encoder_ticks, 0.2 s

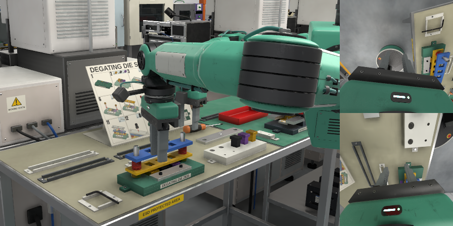R joints 87 32 -90 114 -93 89 16, 492 -83 115, -1 0 -100, -91 41 1, 46. L joints 124 71 -122 125 -81 85 -92, 452 354 180, 0 0 -100, 61 -79 0, 35. Torso joints 607. Base. Camera 181 1216 522, 27 -93 -27, -96 -28 1
3041,2416,1021,3348,995,3065,2229,46,3463,2857,661,3466,1126,3013,996,35,607,0,0,2048

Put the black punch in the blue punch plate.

3042,2414,1021,3350,996,3066,2234,46,3465,2863,661,3470,1125,3014,995,35,607,-7,8,2039
